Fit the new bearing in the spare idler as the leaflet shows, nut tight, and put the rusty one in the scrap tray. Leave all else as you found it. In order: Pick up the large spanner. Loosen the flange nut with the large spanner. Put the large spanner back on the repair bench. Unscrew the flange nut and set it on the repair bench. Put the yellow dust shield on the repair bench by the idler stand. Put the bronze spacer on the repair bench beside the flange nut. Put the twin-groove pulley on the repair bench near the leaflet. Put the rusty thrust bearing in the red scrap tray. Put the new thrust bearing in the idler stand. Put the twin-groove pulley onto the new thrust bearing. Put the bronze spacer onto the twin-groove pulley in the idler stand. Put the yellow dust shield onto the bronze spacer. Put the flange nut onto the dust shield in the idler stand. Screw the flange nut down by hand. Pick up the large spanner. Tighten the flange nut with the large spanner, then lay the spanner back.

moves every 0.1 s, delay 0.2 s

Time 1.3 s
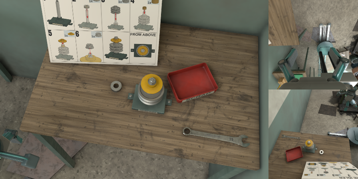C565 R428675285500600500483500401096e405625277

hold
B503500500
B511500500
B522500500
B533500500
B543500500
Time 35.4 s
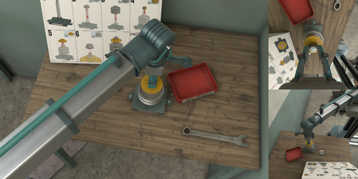C565 R516709358500600500483500401029e498654341

R500500500500572500500
R500500500500570500500
R500500500500561500500
R500500500500549500500
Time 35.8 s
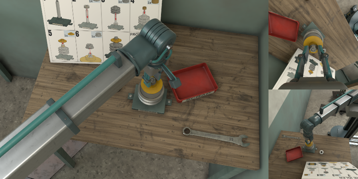C565 R516709358500600500415500447029e498654341

R500500500500530500500
R500500500500515500500
hold
R500500500500501500485
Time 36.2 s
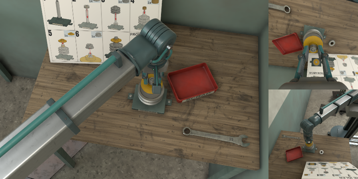C565 R516709358500600500400500497029e498654341

hold
hold
hold
hold
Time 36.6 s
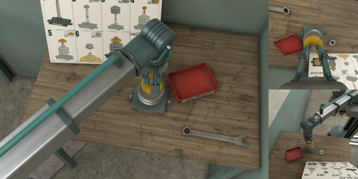C565 R516709358500600500400500499023e498654341

hold
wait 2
R500500500500477500500
R500500500501454500500
R500500500501436500500
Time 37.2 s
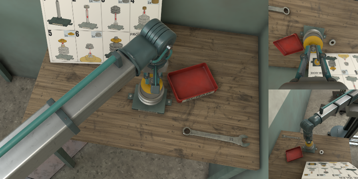C565 R516709358500600500400500499018e498654341

R500500500500430500500
R500500500500429500500
R500500500500428500500
R500500500500428500500
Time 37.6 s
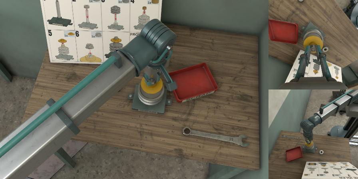C565 R516709358500600500419500442018e498654341

R500500500500428500500
R500500500500428500500
R500500500500429500500
R500500500500428500500
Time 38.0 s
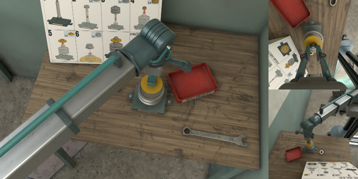C565 R516709358500600500489500401018e498654341

R500500500500428500500
R500500500500428500500
R500500500500428500500
R500500500500428500500
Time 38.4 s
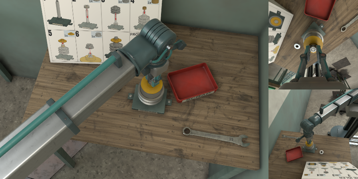C565 R516709358500600500566500425018e498654341

R500500500500428500500
R500500500500429500500
R500500500500429500500
R500500500500428500500
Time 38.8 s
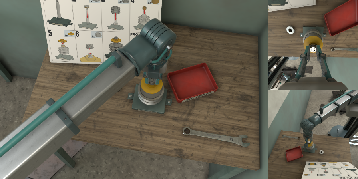C565 R516709358500600500600500499018e498654341

R500500500500428500500
R500500500500428500500
R500500500500428500500
R500500500500428500500
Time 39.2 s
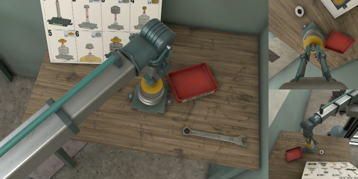C565 R516709358500600500568500573018e498654341

R500500500500430500500
R500500500500439500500
R500500500500451500500
R500500500500469500500
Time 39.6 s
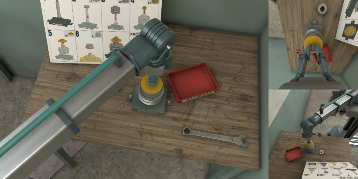C565 R516709358500600500492500600018e498654341

R500500500500485500510
hold
hold
hold
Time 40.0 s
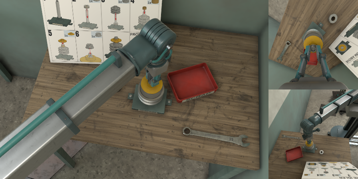C565 R516709358500600500450500587018e498654341

hold
hold
R500500500500523500500
R500500500500546500500
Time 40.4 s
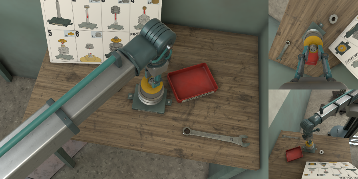C565 R516709358500600500449500586029e498654341

R500500500500564500500
R500500500500570500500
R500500500500571500500
R500500500500572500500
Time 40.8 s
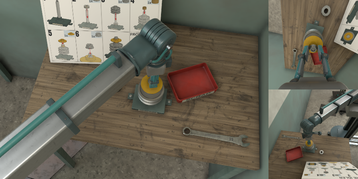C565 R516709358500600500498500600028e498654341

R500500500500572500500
R500500500500572500500
R500500500500571500500
R500500500500571500500
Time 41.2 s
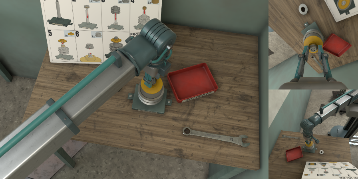C565 R516709358500600500573500569028e498654341

R500500500500572500500
R500500500500572500500
R500500500500572500500
R500500500500572500500
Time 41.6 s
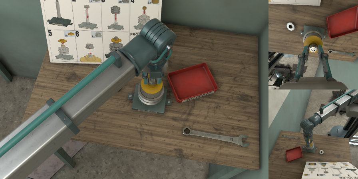C565 R516709358500600500600500493028e498654341

R500500500500572500500
R500500500500571500500
R500500500500571500500
R500500500500572500500
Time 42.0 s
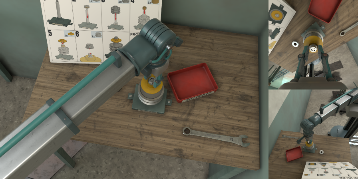C565 R516709358500600500561500421028e497654341

R500500500500572500500
R500500500500572500500
R500500500500572500500
R500500500500572500500
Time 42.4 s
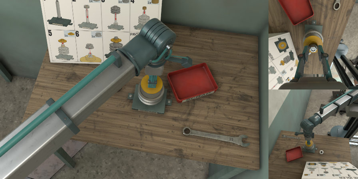C565 R516709358500600500483500401028e498654341

R500500500501572500500
R500500500501570500500
R500500500500561500500
R500500500500548500500
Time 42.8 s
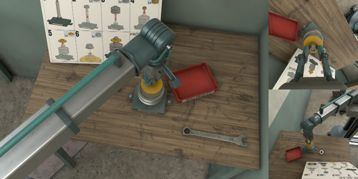C565 R516709358500600500415500447028e498654341

R500500500500530500500
R500500500500515500500
hold
R500500500500501500485
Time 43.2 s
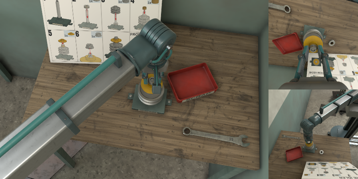C565 R516709358500600500400500496028e498654341

hold
hold
hold
hold
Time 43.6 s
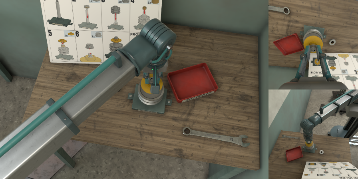C565 R516709358500600500400500499019e498654341

hold
R500500500500477500500
R500500500500454500500
R500500500500436500500
R500500500500430500500
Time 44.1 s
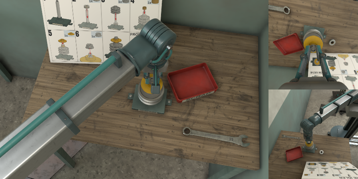C565 R516709358500600500400500494018e498654341

R500500500500429500500
R500500500500428500500
R500500500500428500500
R500500500500428500500
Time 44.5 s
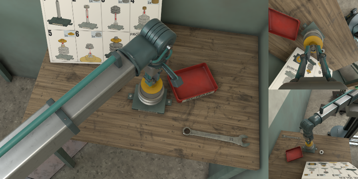C565 R516709358500600500433500426018e498654341

R500500500500428500500
R500500500500428500500
R500500500500428500500
R500500500500429500500
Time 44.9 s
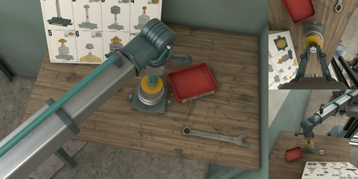C565 R516709358500600500510500400018e498654341

R500500500500429500500
R500500500500428500500
R500500500500428500500
R500500500500428500500
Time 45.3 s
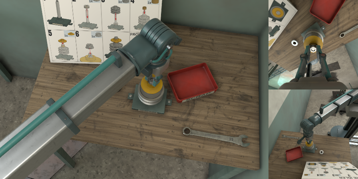C565 R516709358500600500580500440018e498654341

R500500500500428500500
R500500500500428500500
R500500500500428500500
R500500500500428500500
